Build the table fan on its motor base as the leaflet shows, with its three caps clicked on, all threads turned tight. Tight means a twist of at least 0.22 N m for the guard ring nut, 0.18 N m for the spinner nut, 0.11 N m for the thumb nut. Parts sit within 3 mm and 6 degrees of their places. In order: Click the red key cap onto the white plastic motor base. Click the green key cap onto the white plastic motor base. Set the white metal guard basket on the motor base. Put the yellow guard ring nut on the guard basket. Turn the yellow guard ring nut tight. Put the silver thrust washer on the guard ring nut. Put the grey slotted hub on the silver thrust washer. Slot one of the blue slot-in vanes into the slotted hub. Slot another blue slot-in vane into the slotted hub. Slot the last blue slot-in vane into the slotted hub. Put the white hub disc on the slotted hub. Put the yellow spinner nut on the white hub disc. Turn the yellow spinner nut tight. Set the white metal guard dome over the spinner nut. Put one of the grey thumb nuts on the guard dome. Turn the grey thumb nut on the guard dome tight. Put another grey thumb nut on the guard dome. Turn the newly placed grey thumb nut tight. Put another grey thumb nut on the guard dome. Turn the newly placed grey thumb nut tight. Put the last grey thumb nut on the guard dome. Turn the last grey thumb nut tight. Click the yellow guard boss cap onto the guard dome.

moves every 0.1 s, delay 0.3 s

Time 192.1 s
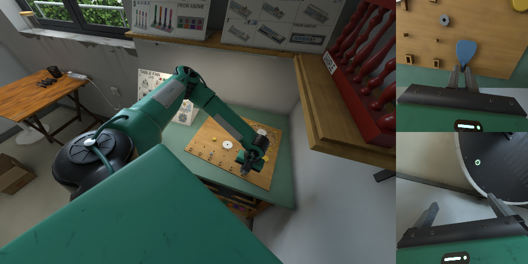C548 R531761153498600501492499600110e509621125 L560666329500600500586500449014e490570374 E546549

L500499500501500500486
hold
hold
hold
hold
hold
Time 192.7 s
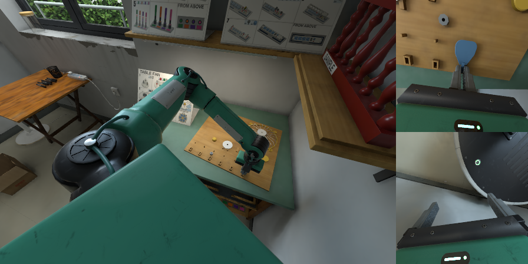C548 R531761153498600501492499600110e509621125 L560666329500600500586500449005e490570374 E546549

L499491499
L497481500500499500500
L488471504500496500500e483481507
L476467510500492500500e470479509
L461470517500487500500e453481510
L449476522499483500500e439484508
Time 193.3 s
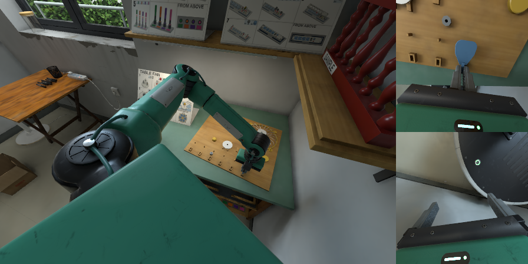C548 R531761153498600501492499600110e509621125 L558659329500600501587500452005e487565375 E546549

L443479525499482500500e430485504
L442480526500481501500
L443480525500481501500
L443480525500481501500
L443480525500481501500
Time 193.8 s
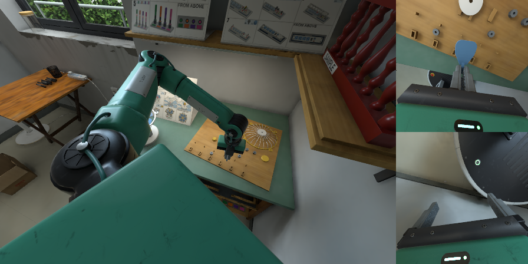C548 R531761153499600501492499600110e509621124 L533645341501600500598499480005e454557378 E546549

L443480525500480501500
L443479525500480501500
L443479525501481501500
L443480525501481501500
L443480525500481501500
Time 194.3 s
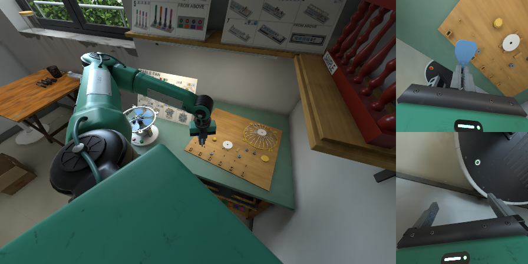C548 R531761153499600501492499600110e509621125 L502635355500600499599500516005e413556365 E546549

L443480526500481500500e452512450
L443482526500480501500e459516452
L442486526500480501500e467515455
L442489526500480501500e474512459
L441493527500480501500e479510463
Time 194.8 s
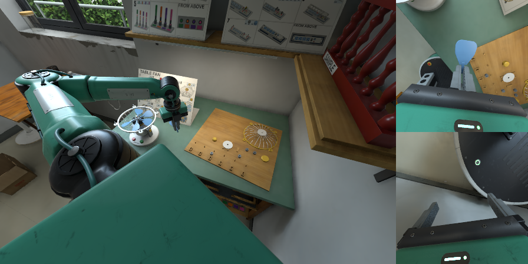C548 R531761153499600501492499600110e510621125 L472624370501600500586499550005e384561339 E546549

L441496527500480501500e483509467
L441498527500480501500e487508472
L442499527501480501500e490505477
L443499527501480501500e493502483
L446500525500481501500e496503489
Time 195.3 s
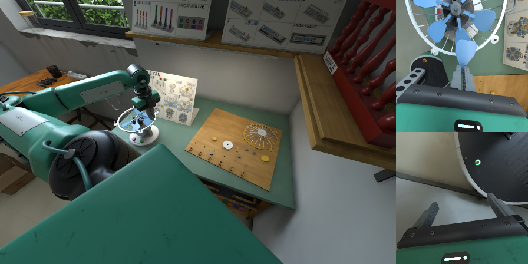C548 R531761153499600501492499600110e510621125 L440621384501600499562500578005e373567320 E546549

L458505520500485501500
L471512514501490501500
L485516508501495501500
L496515503
L501509501
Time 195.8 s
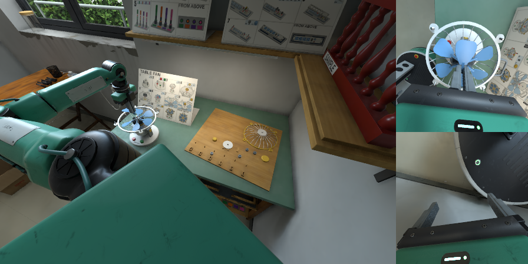C548 R532761153499600501492499600110e510621125 L415624395500600500536500593005e371568314 E546549

hold
hold
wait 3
L503499500
hold
hold
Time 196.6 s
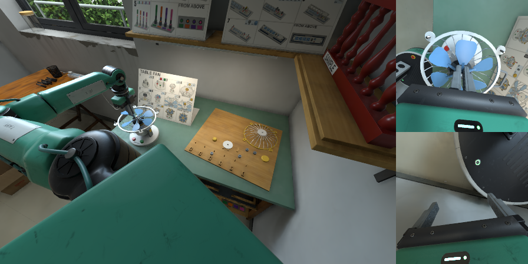C548 R532761153499600501492499600110e510621125 L414628396500600500535500594005e371568314 E546549

hold
L501500499
L501503499
L501505500500501500500e501504501
L501505500
L501504500
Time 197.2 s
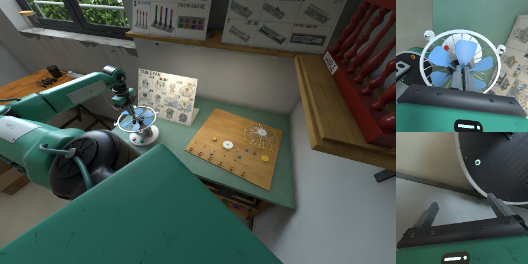C548 R532761153499600501492499600110e510621125 L415629396500600500535500594005e371568314 E546549

L501505499
L501499500
hold
hold
L501499499
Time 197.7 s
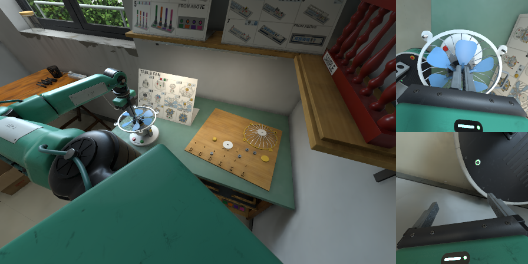C548 R531761153499600501492499600110e510621125 L415631397500600500536500593005e371568315 E546549

hold
hold
hold
hold
L500499499500499501500
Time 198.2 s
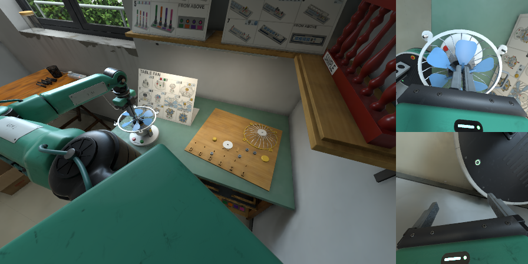C548 R532761153499600501492499600110e510621125 L415631397500600500536500593005e371568314 E546549

L500500499
L501503499
L501504499
L501504500
L501504500
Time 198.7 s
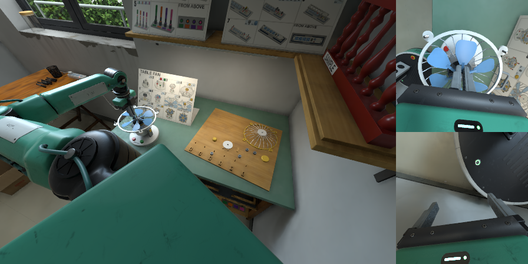C548 R532761153499600501492499600110e510621125 L414631396499600500535500594005e371568314 E546549

L501504500
L501503499
L501503499
L501502500
hold
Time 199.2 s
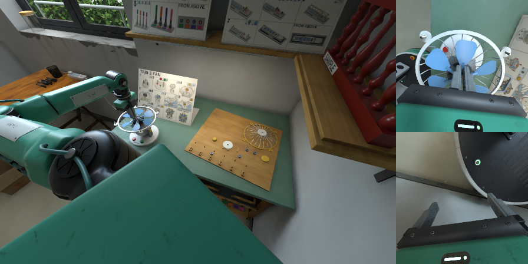C548 R532761153499600501492499600110e510621125 L414634396499600500535500594005e371568315 E546549

hold
hold
L501501499500500500510
L501501499500500500506
L501500500
hold
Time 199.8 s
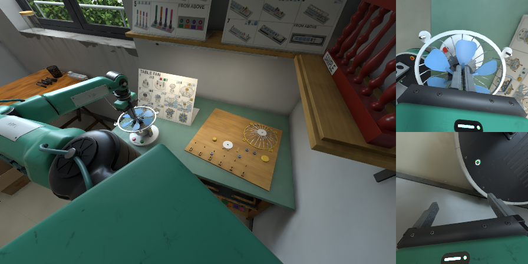C548 R531761153499600501492499600110e510621125 L414634396499600500535500594005e371568315 E546549

L502495500
L502488499
L507481498500502500505e500503499
L521477496500506500500
L538479494500511500509
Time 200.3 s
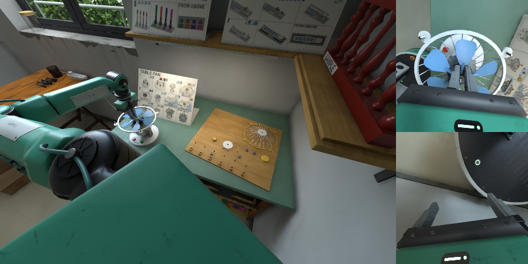C548 R532761153499600501492499600110e510621125 L415634396500600500535500594011e371568315 E546549

L552488492500516501500
L561496490500519500507e513494529
L564500490500520500500e516494533
L564502489500521500508e520494536
L563504489500520500500
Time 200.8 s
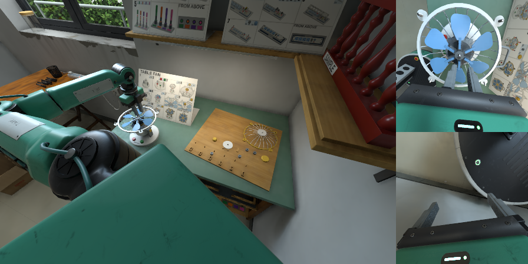C548 R532761153499600501492499600110e510621125 L432625393499600501552500585030e374566323 E546549

L563507490500520499504
L562512489499519499500
L561516489499519499505
L561519490500519500500
L560520490500519500504
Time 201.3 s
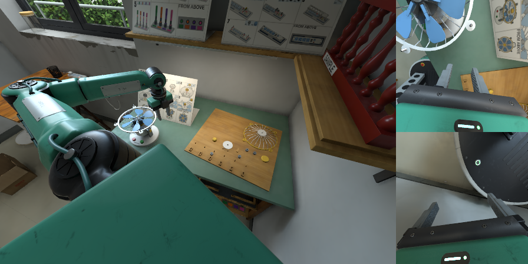C548 R531762153499600501492499600110e510621125 L466628387499600501580500560042e388560344 E546549

L560521490500518499500
L560521490500518499505
L559521490500519499500e560496531
L560521490500519499504
L559520490501518499500
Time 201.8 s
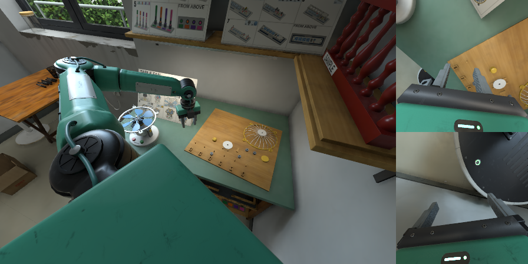C548 R531762153499600501492499600110e510621125 L498639382499600500596501528056e415556366 E546549

L559520489501518499505
L558520489500519499500
L554520490500518500500e560509508
L544519492501514499500e549507504
L531518495501510499500
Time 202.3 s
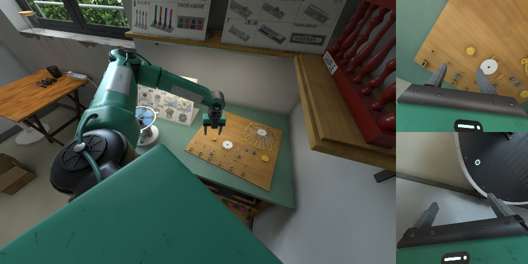C548 R531761153499600501492499600110e509621125 L530651376500600500600500493065e449557378 E546549

L516517497500505499500
L506512499500502499503
L501507500
L500501500
hold
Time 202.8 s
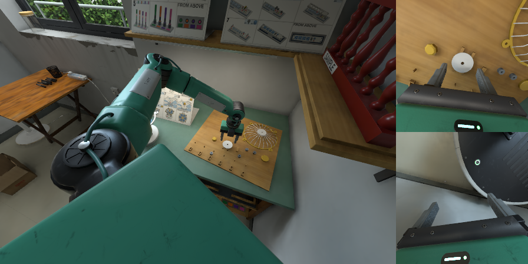C548 R531761153498600501492499600110e509621124 L547661373500600500596500474065e466562379 E546549

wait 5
L499499498
L498499498
hold
hold
hold
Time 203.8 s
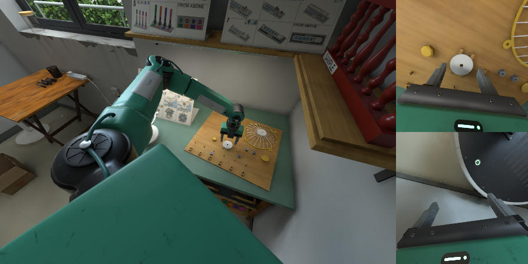C548 R531761153499600501492499600110e509621124 L547662373500600500596500473068e466562378 E546549

L500506500
L500512499
L500514499
L500511500
L499507499
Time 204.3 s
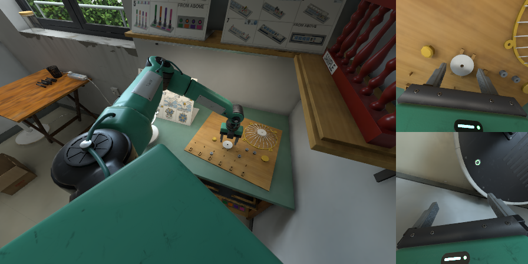C548 R531761153499600501492499600110e509621124 L547665373500600500596500473068e466563378 E546549

hold
L500500499
hold
L500499499500500500460
L500498499500500500460
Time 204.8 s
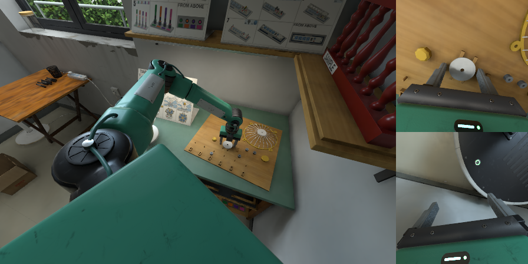C548 R531761153499600501492499600110e509621124 L547669373500600500596500473068e467565378 E546549

L500498499500500500460
L499499499500500500490
L499499499500500500490
L500499499500500500490
hold
hold
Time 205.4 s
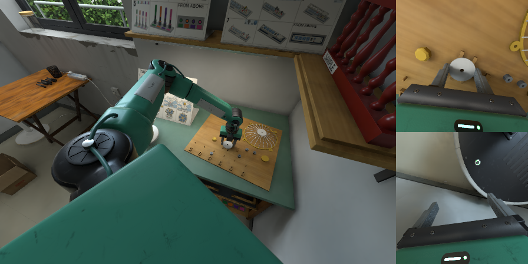C548 R531761153499600501492499600110e509621124 L547669373500600500596500473055e467565378 E546549

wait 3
L499491499
L497481500
L489471501500499500500
L477467503500497500500
Re500500501 L461469506500496500500e457481498
L449473507500495501500
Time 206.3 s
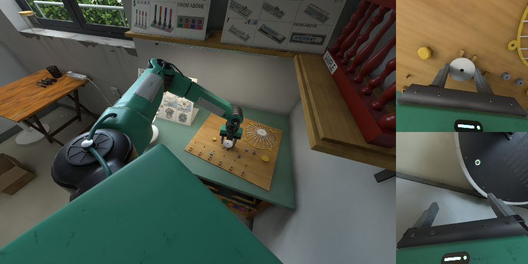C548 R531761153498600501492499600110e509621124 L546664373500600500596500473055e463562378 E546549

L443476508500495501500
L442476508500495500500
L442476508500494500500
L442476508500494501500
L442477508500494501500
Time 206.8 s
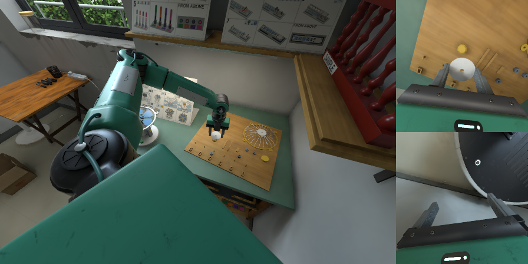C548 R531761153499600501492499600110e509621125 L522649377500600500598500481055e434555374 E546549

L442477508500495501500
L442476508500495501500
L443476508500494501500
L442478508500494500500
L442480508499494500500e461515457
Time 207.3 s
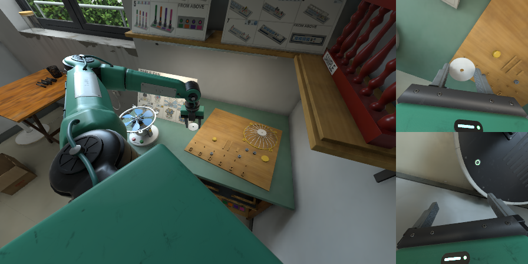C548 R531761153499600501492499600110e509621125 L491636382500600501600500492055e401557357 E546549

L441482509500494501500e466516458
L440486509500494501500e471515459
L439490509500494501500e475513460
L439492509500494501500e479513462
L440493509500494501500e483509466
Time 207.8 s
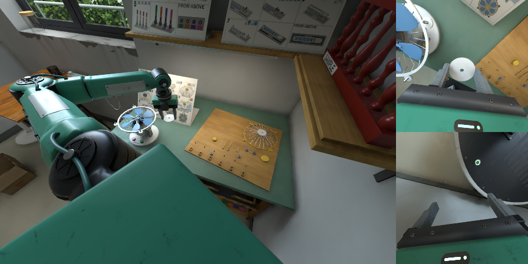C548 R531761153499600501492499600110e509621125 L460625388500600500600500503055e381564334 E546549

L442495509500494501500e487507471
L452499508500495501500e490504477
L465504506500497500500e494502485
L481510503500498501500e497502492
L493513501
